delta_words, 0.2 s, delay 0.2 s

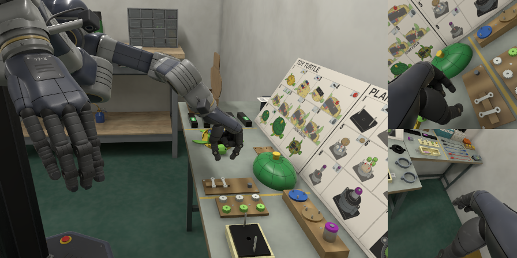R -158 192 350, 0 100 0, 70 0 -71, 96, tips 15 -12 123, 21 106 124, 4 106 125, -13 107 122, -28 104 102. L 93 362 691, 0 100 0, -98 0 -18, 13, tips 15 -27 124, 15 -66 125, 6 -43 74, -10 -40 66, -21 -39 60. Camera 436, 1 38 92, 100 -3 0

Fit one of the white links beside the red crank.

R right 0 L right 1 down 18 near 17 ccw 2 open 1t500500500i500500500m500500500r500500499l500500500
